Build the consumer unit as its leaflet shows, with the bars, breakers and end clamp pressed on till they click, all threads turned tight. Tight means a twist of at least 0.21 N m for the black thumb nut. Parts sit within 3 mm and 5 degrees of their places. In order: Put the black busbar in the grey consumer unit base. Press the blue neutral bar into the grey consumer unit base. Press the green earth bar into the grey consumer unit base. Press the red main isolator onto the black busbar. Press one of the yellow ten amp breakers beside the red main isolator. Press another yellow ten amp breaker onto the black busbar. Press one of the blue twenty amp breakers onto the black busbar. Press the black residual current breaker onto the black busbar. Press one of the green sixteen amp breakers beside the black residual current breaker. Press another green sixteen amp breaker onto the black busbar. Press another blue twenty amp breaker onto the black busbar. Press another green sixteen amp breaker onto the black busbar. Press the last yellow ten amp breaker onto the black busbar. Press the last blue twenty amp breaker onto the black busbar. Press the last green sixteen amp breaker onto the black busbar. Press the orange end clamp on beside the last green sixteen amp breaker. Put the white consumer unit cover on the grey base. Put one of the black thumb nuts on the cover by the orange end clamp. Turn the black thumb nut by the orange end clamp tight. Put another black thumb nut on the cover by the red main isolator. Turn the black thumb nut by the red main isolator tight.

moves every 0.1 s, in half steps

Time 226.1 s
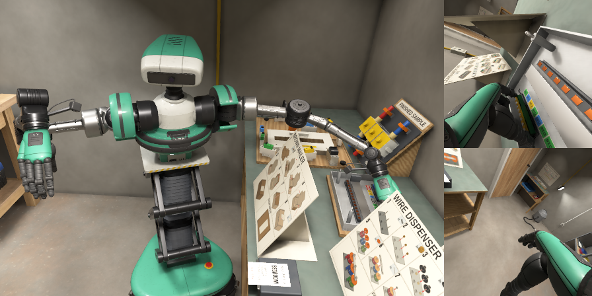C530 R388630434499600501530501405096t515488623i521606624m504606625r487607622l472604602e336632508 L657698485543590492515501599063t516506625i516400626m507455563r490457556l478458551e581635565

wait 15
Li499501500
hold
hold
hold
hold
hold
hold
Li501501500
hold
hold
hold
hold
Li500502500
Li500504501
Li500505501
Li500506501
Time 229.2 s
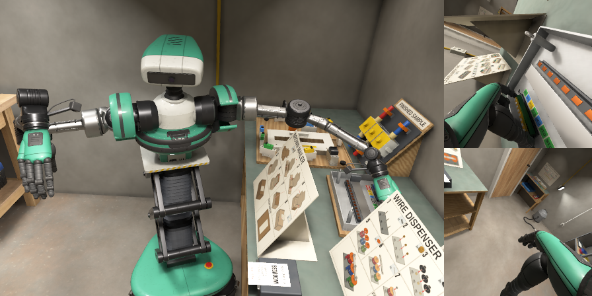C530 R387630434499600501530501405096t515488623i521606624m504606625r487607622l472604602e336632508 L656698485543590492515501599063t516506625i516403626m507455563r490457556l478458551e581635565

Li500507501
Li500508502
Li500509502
Lt499498500i500510502
Li501510502
Li501510502
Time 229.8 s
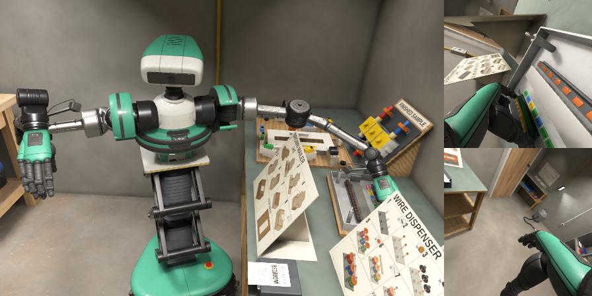C530 R387630434499600501530501405096t515488623i521606624m504606625r487607622l472604602e336632508 L656698484543590492515501599062t515507624i515405627m507455563r490457556l478458551e581635565

Lt500498501
hold
Lt500497501
Li500509501
Lt500496501i500508501
hold
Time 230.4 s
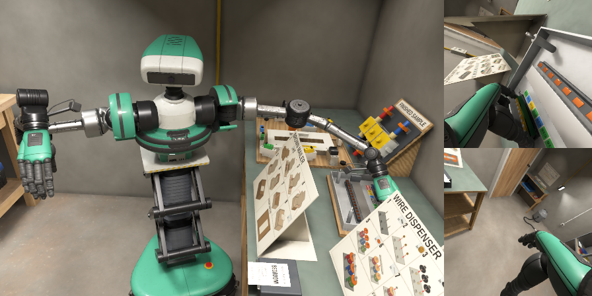C530 R387630434499600501530501405096t515488623i521606624m504606625r487607622l472604602e336632508 L656698485543590492515501599062t515507625i515405627m507455563r490457556l478458551e581635565

hold
L502498504t500496501
L502480504
L502456504
L500422504
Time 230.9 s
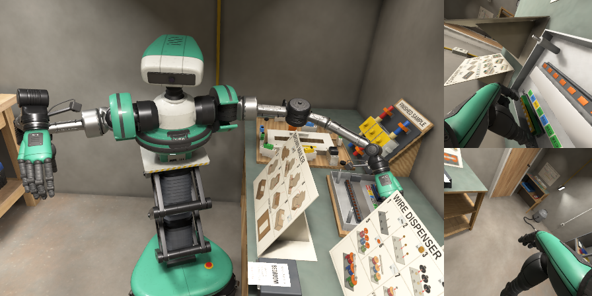C530 R388630434499600501530501405096t515488623i521606624m504606625r487607622l472604602e336632508 L657692485543590493515501599055t515504625i516412628m507455563r490457556l478458551e581634566

L497398504500502500500t500502500i500498500m500501502r500501501l500501501
L494382510501506502500t500505499i500488498m500501505r500503503
L487382518502514504500t500506498i500486497m500502507r500502506l501502505
L475402540504530507500i500489497m500501507l500501504
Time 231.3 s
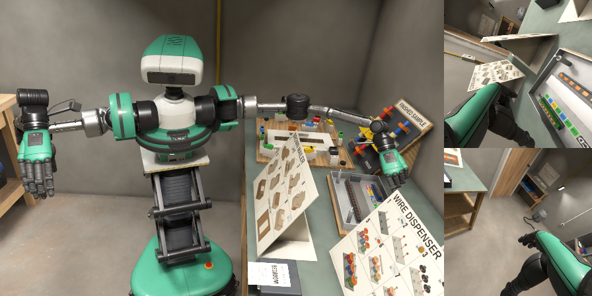C530 R387630434499600501530501405096t515488623i521606624m504606625r487607622l472604602e336632508 L655669487541591490522501598064t515508624i516401626m507457569r490460560l479460554e581629570

L463428564505548509500t500503499m500500506r500500503l500501503
L451462584506562512500r500500502l501502503
L442486593509570513500m500500502r500500502l501501503
L438500594512574514500m500500501r500500502
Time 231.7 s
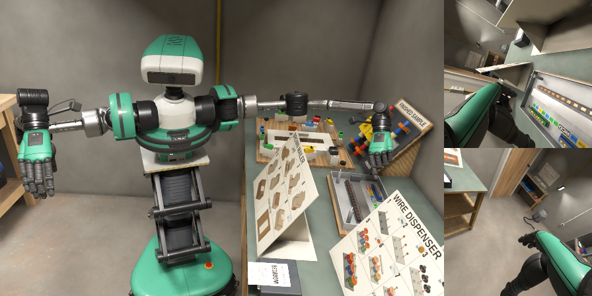C530 R387630434499600501530501405096t515488623i521606624m504606625r487607622l472604602e336632508 L646662501529594481555500583067t515510624i516399625m507456573r490460563l479462557e581628575

L442502588514572513500r500500502
L452502569512558510500r500500502l500500501
L465502549508542507500l500500501
L481502528505522504500
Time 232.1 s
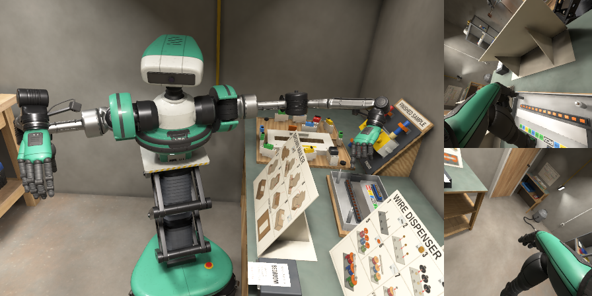C530 R387630434499600501530501405096t515488623i521606624m504606625r487607622l472604602e336632508 L635662517514597479585499553067t515510624i516399625m507456574r490460566l479461559e581628576

hold
hold
hold
hold
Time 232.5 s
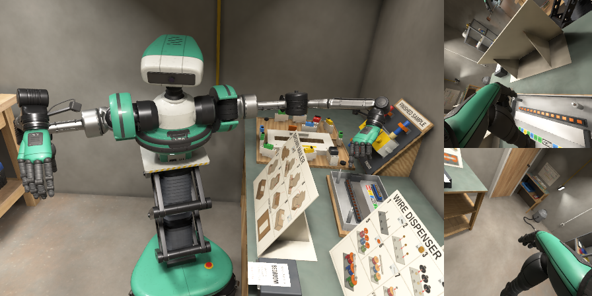C530 R387630434499600501530501405096t515488623i521606624m504606625r487607622l472604602e336632508 L635662517513597479585500552067t515510624i516399625m507456574r490460566l479461559e581628576

hold
B497501501
B487505504
B474511509
B462516514
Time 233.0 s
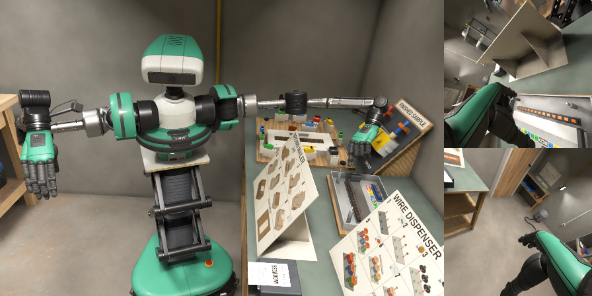C530 R389632436499600502531502405096t515488623i521606624m504606625r487607622l472604602e337632512 L635663522513597480585499553067t515510624i516399625m507456574r490460566l479461559e581628582

B454519517
B450521517
B452520516
B460516514
